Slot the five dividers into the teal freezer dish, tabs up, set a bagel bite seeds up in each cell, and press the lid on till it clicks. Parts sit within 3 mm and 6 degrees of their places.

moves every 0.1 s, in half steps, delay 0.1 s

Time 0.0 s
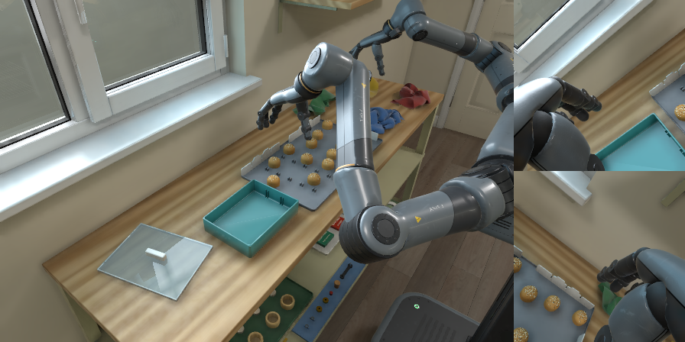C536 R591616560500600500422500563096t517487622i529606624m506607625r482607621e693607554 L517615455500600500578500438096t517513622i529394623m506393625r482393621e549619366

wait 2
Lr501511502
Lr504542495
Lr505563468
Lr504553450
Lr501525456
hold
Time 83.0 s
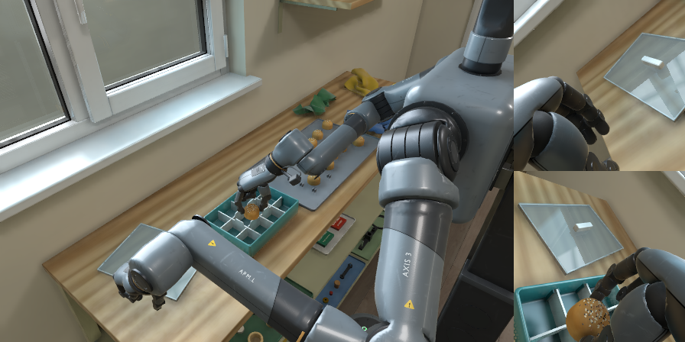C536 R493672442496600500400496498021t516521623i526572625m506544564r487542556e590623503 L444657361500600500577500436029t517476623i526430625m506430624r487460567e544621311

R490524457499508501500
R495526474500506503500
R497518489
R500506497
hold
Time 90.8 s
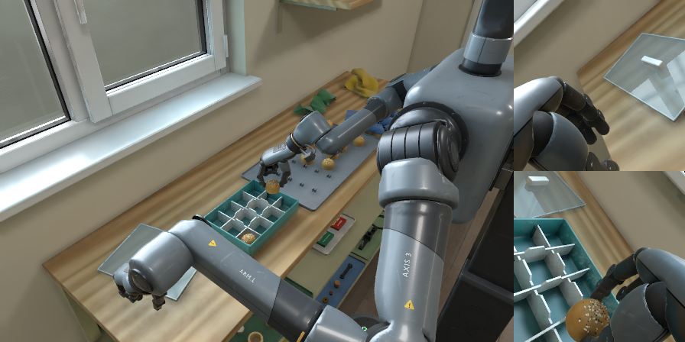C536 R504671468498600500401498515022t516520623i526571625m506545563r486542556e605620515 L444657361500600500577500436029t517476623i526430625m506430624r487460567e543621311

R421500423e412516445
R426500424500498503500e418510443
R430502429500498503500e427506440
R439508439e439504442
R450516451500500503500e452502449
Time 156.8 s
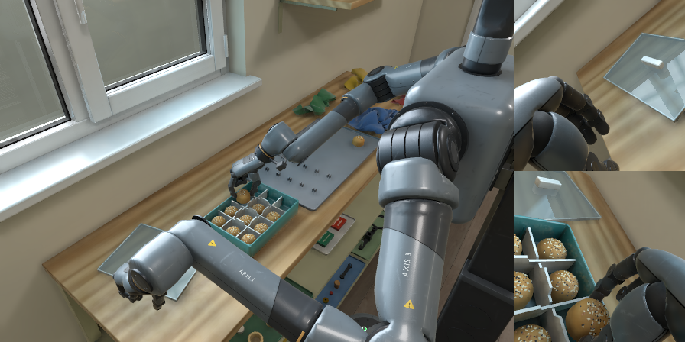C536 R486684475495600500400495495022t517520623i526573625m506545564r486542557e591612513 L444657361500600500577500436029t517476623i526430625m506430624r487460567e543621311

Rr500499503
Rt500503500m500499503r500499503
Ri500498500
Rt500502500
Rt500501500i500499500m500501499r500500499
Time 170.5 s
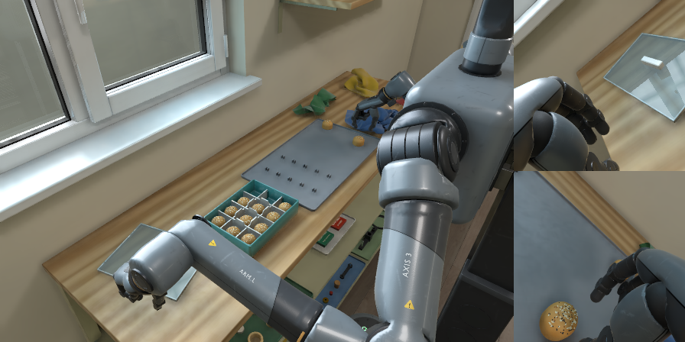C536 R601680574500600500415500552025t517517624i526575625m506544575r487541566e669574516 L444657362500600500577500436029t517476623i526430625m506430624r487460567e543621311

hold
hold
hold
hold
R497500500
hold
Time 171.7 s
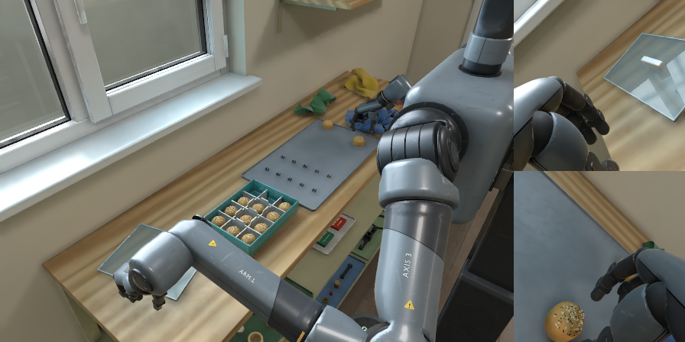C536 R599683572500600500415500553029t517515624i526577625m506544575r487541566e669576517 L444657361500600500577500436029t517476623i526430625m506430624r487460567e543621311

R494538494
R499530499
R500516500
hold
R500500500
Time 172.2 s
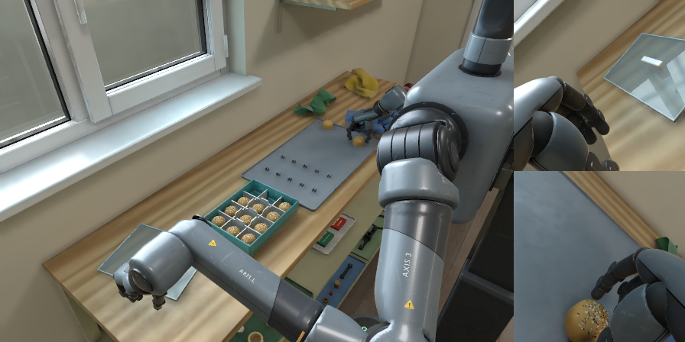C536 R598691571500600500415500553031t517514623i526579625m506544575r487541566e669584517 L444657362500600500577500436029t517476623i526430625m506430624r487460567e543621311

hold
Rt500504500i500497500
R500502500t500506500i500495500
hold
R501502499t500505500i500495500
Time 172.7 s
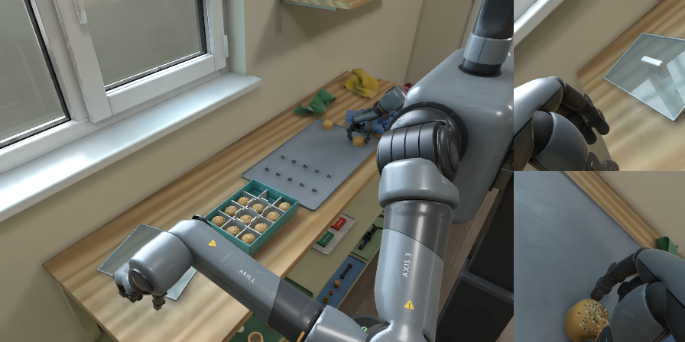C536 R598691571500600500415500553025t517518624i526575625m506544575r487541566e669584517 L444657362500600500577500436029t517476623i526430625m506430624r487460567e543621311

Rt500499500i500499500
Rt500503500i500496500
R500498500t501507499i500492499m500500497r500500497
R500480500t501510498i499490498
R500458500m500500497r500500497
R493432496t501511498i499489498m500500497r500500497
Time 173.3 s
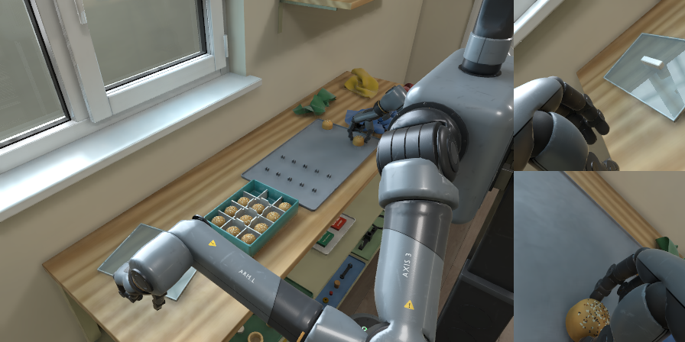C536 R598689570500600500415500553022t517520623i526572625m506544572r487541564e669580517 L444657362500600500577500436029t517476623i526430625m506430624r487460567e543621311

R486418485500498500500m500500497r500500497
R477434475500496500500m500500497r500500497
R468462467499494501500m500500497r500500497
R464476462499494501500
R464480462500494500500m500500497r500501497e486480505
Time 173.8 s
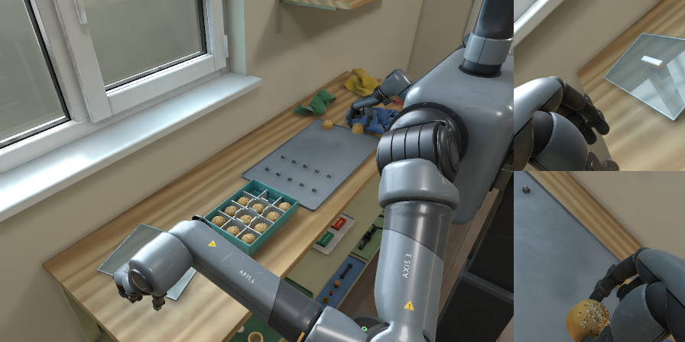C536 R593674566500600500414499550021t516520623i526572625m506544568r487541560e669568516 L444657361500600500577500436029t517476623i526430625m506430624r487460567e543621311

R460486461500494500500e481484509
R459494459500494500500
R457498455499494501500m500501498r500501499
R450500448500494500500
R434500433500492500500
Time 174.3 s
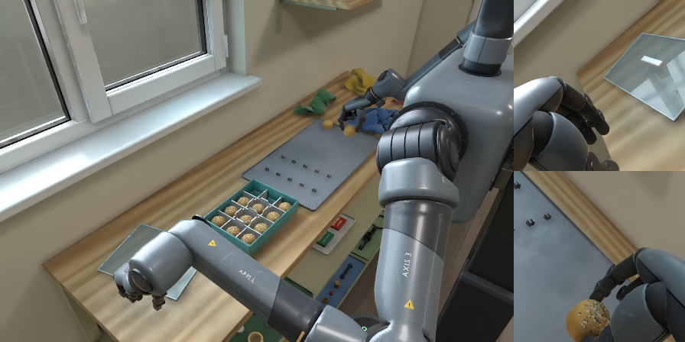C536 R581671554499600501411499546021t516520623i526571625m506544564r487542557e664564519 L444657361500600500577500436029t517476623i526430625m506430624r487460567e543621311

R423500424500492500500
R420500422501492501500e467522523
R419498420501490501500
R423500419499490501500
R421498420500490503500
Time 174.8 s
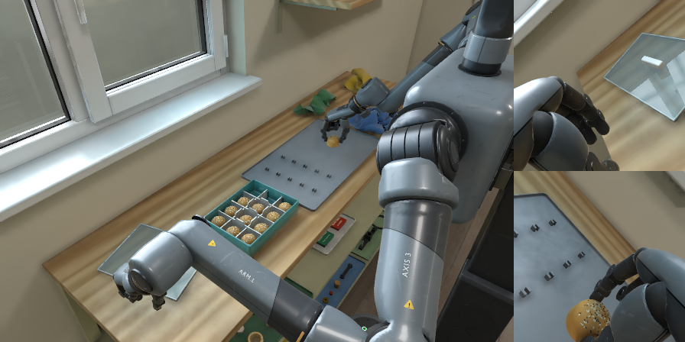C536 R563671535499600501408498539022t516520623i526571625m506545564r486542557e656568524 L444657361500600500577500436029t517476623i526430625m506430624r487460567e543621311

R421498420501490501500
R419498420501490501500
R419498420501490501500e422526522
R421500420500492503500e416526516
R421500420500492503500
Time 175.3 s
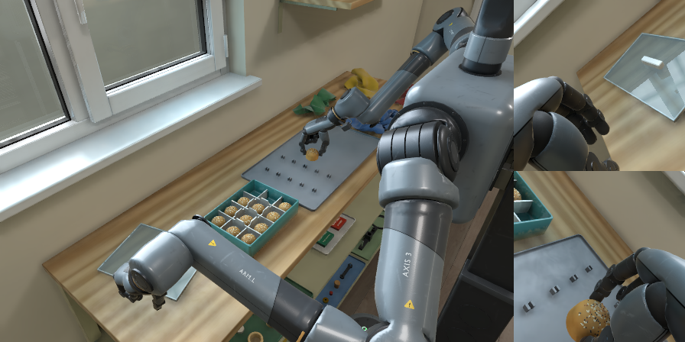C536 R539671511497600501405497530022t516520623i526571625m506545564r486542557e634577531 L444657361500600500577500436029t517476623i526430625m506430624r487460567e544621311

R421500420501490501500
R421498420501490501500
R423498422500490503500e408526491
R426500424500492503500e408518485
R434506430499492501500
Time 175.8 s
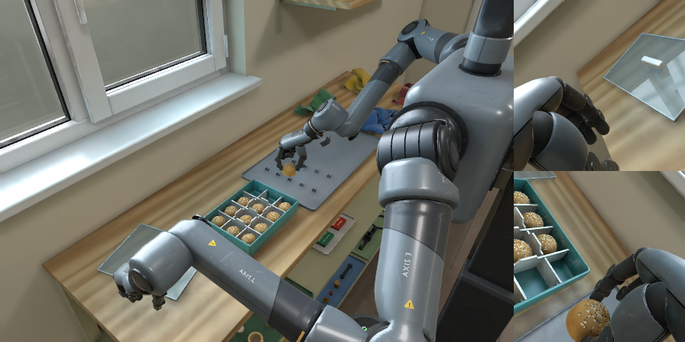C536 R520671492496600501403496522022t516520623i526571625m506545564r486542557e615584530 L444657361500600500577500436029t517476623i526430625m506430624r487460567e543621311

R444512441500492500500t503511499
R457520458501494501500
R472526474500496503500
R488524487
R497512494
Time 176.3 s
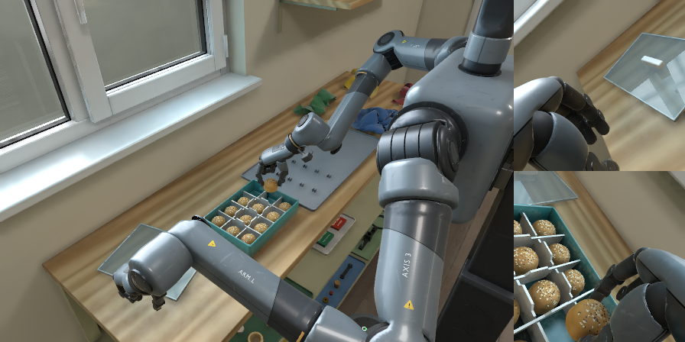C536 R507675478496600501401496516021t517520624i526572625m506545564r486542557e598590525 L444657361500600500577500436029t517476623i526430625m506430624r487460567e543621311

hold
hold
R501520501t501509499i499491498
R501538501500498500500t501507499i499493498
R501540501t501506499i499494499e492520491
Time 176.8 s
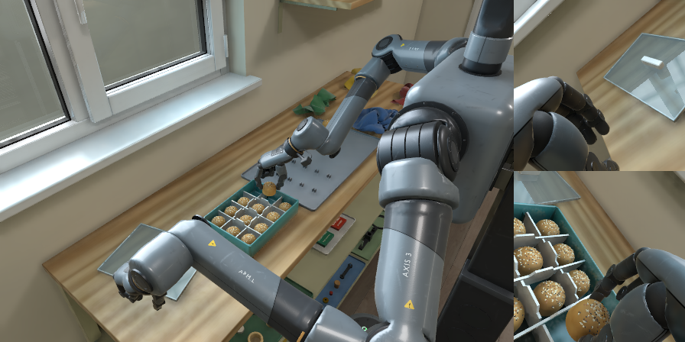C536 R506678477495600501401495516021t517520624i526572625m506545564r486542557e598593524 L444657361500600500577500436029t517476623i526430625m506430624r487460567e543621311

R500528500t501505499i499495499m500500501r500500501e494514494
R500514500t501504499i499496499m500499502r500500502
Rm500499503r500499503
Ri500496499m500499503r500499503
Rt501504500i500497500m500500503
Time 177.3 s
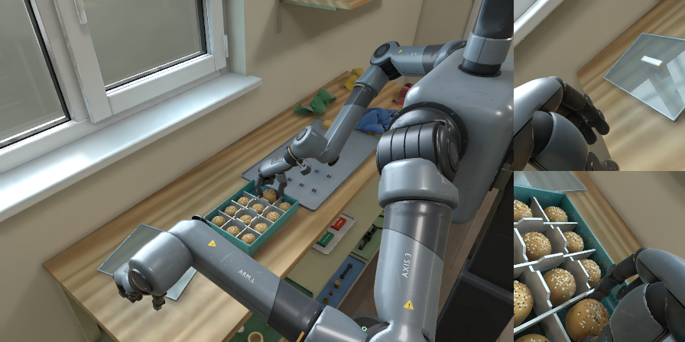C536 R506685478495600501401495515022t517519623i526572625m506544567r487541560e597597523 L444657361500600500577500436029t517476623i526430625m506430624r487460567e543621311

Rt501503500i500498500
Rt500501500i500499500m500500499r500500499
R500498500t500499500i500500499
R500496500t500498500i500501500
R500496500i500501500
R500496500
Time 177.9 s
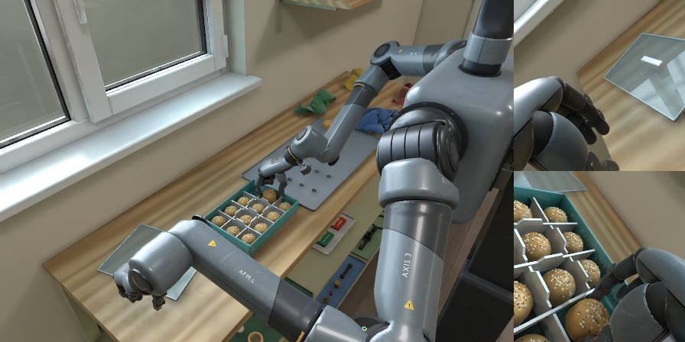C536 R506685478495600501401495515025t517518624i526574625m506544567r487541559e597596523 L444657361500600500577500436029t517476623i526430625m506430624r487460567e543621311

R500494500m500500502r500500502
R500480500m500500505r500499504
R503464506500502500500i500501500m500500506r500499505
R516458529500506500500m500500505r500499505
R532464557501510499500m500500504e545460524
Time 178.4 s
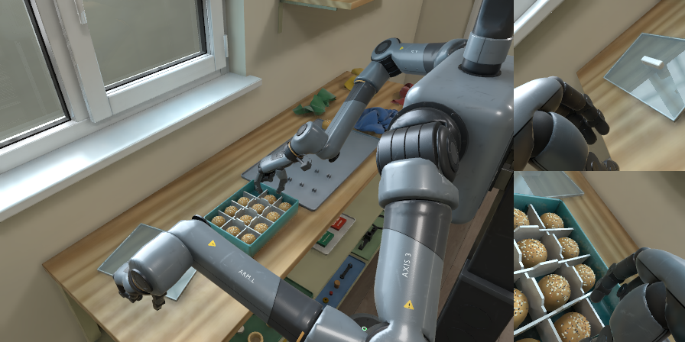C536 R507680478495600500401495516025t517517624i526575625m506543571r487540563e598594524 L444657361500600500577500436029t517476623i526430625m506430624r487460567e543621311

R545478579501516499500r500500502e560462526
R551490589499520499500r500500501e567474522
R556498593499520499500e572480517
R556500593500518497500e568476513
R554502592500520497500e566476509
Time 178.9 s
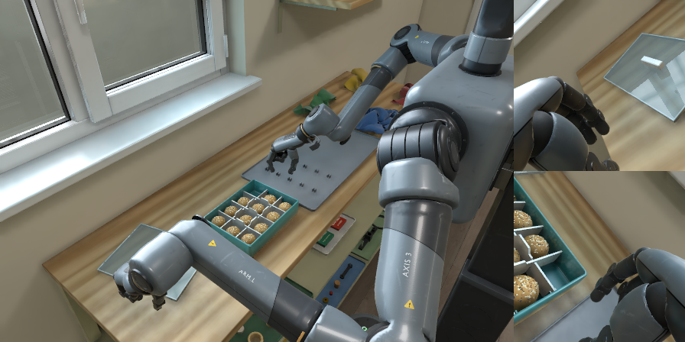C536 R518675498496600501405496530025t517517624i526575625m506543575r487540566e614586530 L444657362500600500577500436029t517476623i526430625m506430624r487460567e543621311

R554500592499520499500e562480504
R553500593500520500500e559480502
R554500595501520499500
R553500593500520497500
R554502592499520499500
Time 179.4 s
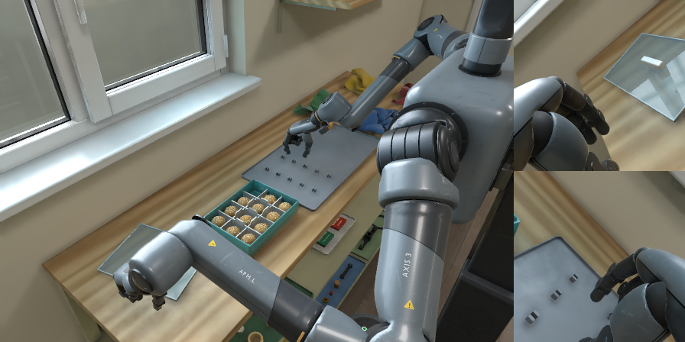C536 R534675526497600502413497548025t517517624i526575625m506543575r487540566e633579531 L444657362500600500577500436029t517476623i526430625m506430624r487460567e543621311

R554500595500520500500
R554500595500520500500e534482492
R553500593500520497500e526478495
R553498593500520497500e524486494
R554500592500520500500e524488494
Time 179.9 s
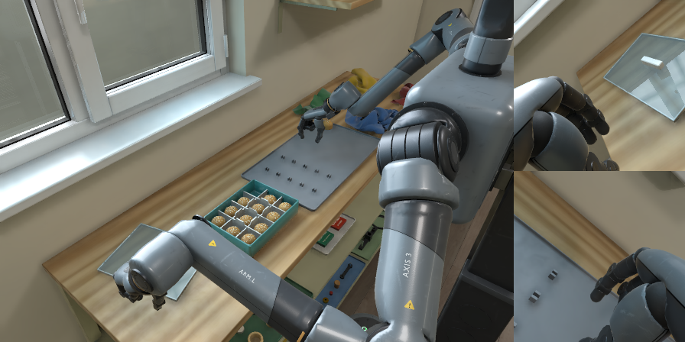C536 R547675549498600501422498562025t517517624i526575625m506543575r487540566e641576529 L444657361500600500577500436029t517476623i526430625m506430624r487460567e543621311

R554500592500520500500
R553498593500518500500
R553500593499520499500
R554500595500520497500
R553500593501520499500
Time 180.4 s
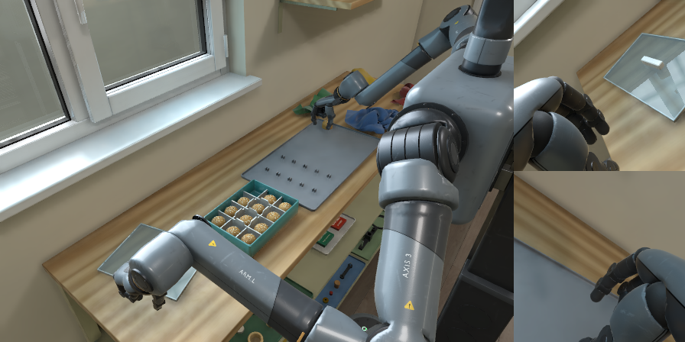C536 R563675576499600500436499577025t517517624i526575625m506543575r487540566e645574528 L444657361500600500577500436029t517476623i526430625m506430624r487460567e543621311

R550500588500518500500
R547504582500518500500e483502505
R541510572501516499500
R532516557501514499500
R523526539500510500500
